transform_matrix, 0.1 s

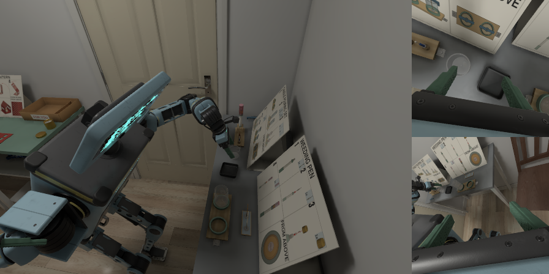R 218 -376 325, 61 49 -62, 29 -87 -40, 110. L 519 316 102, 43 7 -90, 17 -98 0, 88. Base. Camera 615 -440 782, -22 75 -62, 97 24 -5
right matrix: 0.734 0.291 0.614 0.218 -0.063 -0.870 0.488 -0.376 0.677 -0.397 -0.620 0.325; gripper: 0.110
left matrix: 0.887 0.174 0.428 0.519 0.157 -0.985 0.075 0.316 0.434 0.001 -0.901 0.102; gripper: 0.088
base: 0.000 0.000 0.000

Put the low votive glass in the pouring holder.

right matrix: 0.734 0.291 0.614 0.219 -0.063 -0.871 0.488 -0.377 0.676 -0.397 -0.621 0.325
left matrix: 0.876 0.234 0.422 0.519 0.211 -0.972 0.101 0.349 0.434 0.001 -0.901 0.097
